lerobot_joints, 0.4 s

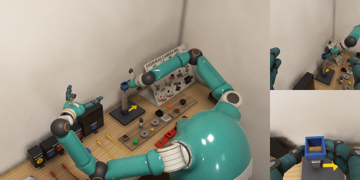R joints 115 44 -89 102 -124 74 2, 597 -32 247, 77 -1 -64, 0 -100 1, 29, tips 0 -23 145, 12 23 146, -12 23 146. L joints 56 50 39 93 103 -97 62, 465 343 473, 50 -87 -7, -87 -49 -12, 126, tips 0 75 145, 12 -74 147, -12 -74 147. Torso joints 475. Base. Camera -394 899 1297, 55 -56 -62, -70 -71 2
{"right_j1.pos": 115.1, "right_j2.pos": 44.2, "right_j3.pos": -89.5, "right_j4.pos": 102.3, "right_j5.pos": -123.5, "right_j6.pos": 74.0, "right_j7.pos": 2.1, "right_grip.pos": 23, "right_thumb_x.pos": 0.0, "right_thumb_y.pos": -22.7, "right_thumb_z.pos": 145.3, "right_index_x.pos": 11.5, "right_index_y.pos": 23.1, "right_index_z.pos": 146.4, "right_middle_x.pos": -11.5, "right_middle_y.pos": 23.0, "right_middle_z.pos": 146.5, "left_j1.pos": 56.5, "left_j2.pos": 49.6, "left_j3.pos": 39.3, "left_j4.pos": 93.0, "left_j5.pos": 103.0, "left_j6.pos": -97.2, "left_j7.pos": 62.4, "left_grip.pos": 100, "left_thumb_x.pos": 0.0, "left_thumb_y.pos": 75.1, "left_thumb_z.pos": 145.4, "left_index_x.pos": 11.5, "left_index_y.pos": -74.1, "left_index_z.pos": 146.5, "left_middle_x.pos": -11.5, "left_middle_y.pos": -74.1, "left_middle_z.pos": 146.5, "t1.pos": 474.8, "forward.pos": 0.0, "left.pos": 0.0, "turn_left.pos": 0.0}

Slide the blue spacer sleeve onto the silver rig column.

{"right_j1.pos": 112.8, "right_j2.pos": 43.2, "right_j3.pos": -90.5, "right_j4.pos": 102.4, "right_j5.pos": -126.1, "right_j6.pos": 73.4, "right_j7.pos": 3.8, "right_grip.pos": 11, "right_thumb_x.pos": 0.0, "right_thumb_y.pos": -6.6, "right_thumb_z.pos": 139.9, "right_index_x.pos": 11.5, "right_index_y.pos": 10.2, "right_index_z.pos": 142.4, "right_middle_x.pos": -11.5, "right_middle_y.pos": 10.0, "right_middle_z.pos": 142.5, "left_j1.pos": 56.5, "left_j2.pos": 49.6, "left_j3.pos": 39.3, "left_j4.pos": 93.0, "left_j5.pos": 103.0, "left_j6.pos": -97.2, "left_j7.pos": 62.4, "left_grip.pos": 100, "left_thumb_x.pos": 0.0, "left_thumb_y.pos": 75.2, "left_thumb_z.pos": 145.4, "left_index_x.pos": 11.5, "left_index_y.pos": -74.1, "left_index_z.pos": 146.5, "left_middle_x.pos": -11.5, "left_middle_y.pos": -74.1, "left_middle_z.pos": 146.5, "t1.pos": 474.8, "forward.pos": -0.1, "left.pos": 0.0, "turn_left.pos": 0.0}
